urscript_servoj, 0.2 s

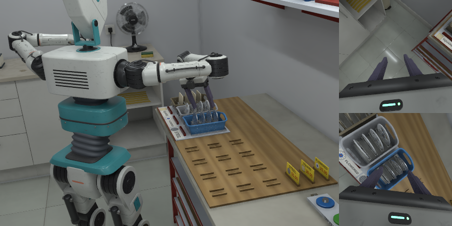R joints 97 67 -102 120 -109 86 59, 445 -351 958, 23 -22 -95, -10 -97 20, 90. L joints 125 64 -121 120 -97 69 56, 489 290 1040, 42 0 -91, 0 -100 0, 60. Torso joints 400. Base. Camera -1221 -1027 1665, 82 43 -38, 44 -90 -7
servoj([1.6909, 1.1716, -1.7855, 2.0906, -1.9042, 1.4934, 1.0259]) # right
rq_move(75) # right
servoj([2.1799, 1.1201, -2.1087, 2.1013, -1.6994, 1.2030, 0.9849]) # left
rq_move(135) # left
set_torso([0.400])
set_base([0.000, 0.000, 0.0000])

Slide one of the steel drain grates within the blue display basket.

servoj([1.7080, 1.2108, -1.7559, 1.9313, -1.7475, 1.4531, 0.5393]) # right
rq_move(155) # right
servoj([2.1794, 1.1188, -2.1089, 2.1000, -1.6994, 1.2033, 0.9850]) # left
set_base([0.000, 0.000, -0.0002])
